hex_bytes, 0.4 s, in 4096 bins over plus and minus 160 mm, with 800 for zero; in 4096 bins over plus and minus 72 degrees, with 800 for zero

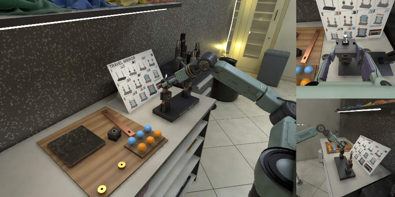R 111 418 889, -57 64 51, 67 0 74, 50. Base. Camera 625, 1 50 87, 100 -1 0

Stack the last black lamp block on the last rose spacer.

800800800800800800726800800800
